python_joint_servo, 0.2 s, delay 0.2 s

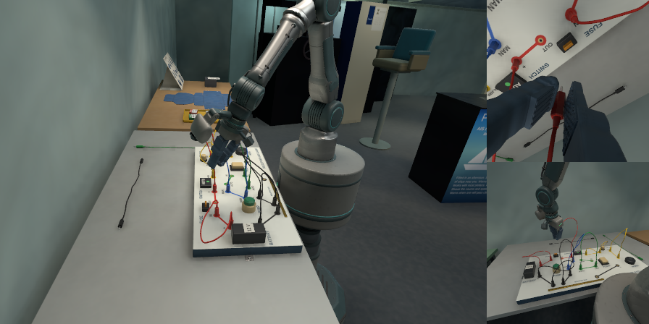R joints -57 16 122 -32 31 117, 358 378 196, 37 6 -93, 52 82 26, 12. Torso joints 192. Base. Camera 105 1207 629, 17 -88 -44, -97 -22 7
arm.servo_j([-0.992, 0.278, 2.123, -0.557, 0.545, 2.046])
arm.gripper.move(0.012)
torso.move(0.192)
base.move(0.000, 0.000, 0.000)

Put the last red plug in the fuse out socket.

arm.servo_j([-1.043, 0.496, 2.151, -0.831, 0.517, 2.231])
arm.gripper.move(0.008)
